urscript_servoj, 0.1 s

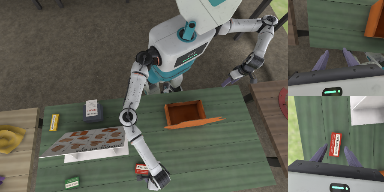R joints 84 49 -88 51 -101 94 -50, 536 -510 85, -13 -17 -98, -79 61 0, 72. L joints 97 62 -91 126 -85 92 -126, 361 246 152, 0 0 -100, -18 -98 0, 61. Torso joints 356. Base. Camera 429 -481 1053, -30 19 -94, 52 86 1
servoj([1.4693, 0.8481, -1.5302, 0.8925, -1.7631, 1.6370, -0.8714]) # right
rq_move(112) # right
servoj([1.6854, 1.0867, -1.5938, 2.2031, -1.4837, 1.6015, -2.2042]) # left
rq_move(134) # left
set_torso([0.356])
set_base([0.000, 0.000, 0.0000])

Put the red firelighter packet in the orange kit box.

servoj([1.4091, 0.8412, -1.5351, 0.8721, -1.7653, 1.5703, -0.8897]) # right
